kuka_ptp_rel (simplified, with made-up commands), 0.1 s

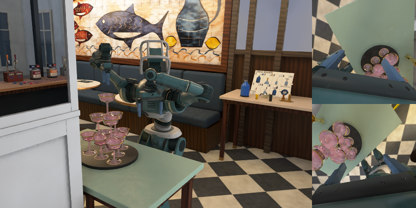R joints 143 34 -98 95 -44 107 -85, 343 -134 1253, 1 0 -100, -49 -87 -1, 110. L joints 124 59 -95 108 -65 107 114, 386 271 1131, 0 0 -100, 88 -48 0, 110. Torso joints 371. Base. Camera 1434 1163 1512, -75 -61 -23, -63 77 2

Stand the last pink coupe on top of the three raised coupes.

R: PTP_REL {A1 -0.02, A2 0.45, A3 0.02, A4 0.36, A5 -0.08, A6 0.05, A7 -0.04}
L: PTP_REL {A1 0.02, A2 -0.04, A3 0.01, A4 0.01, A5 0.02, A6 0.00, A7 0.05}
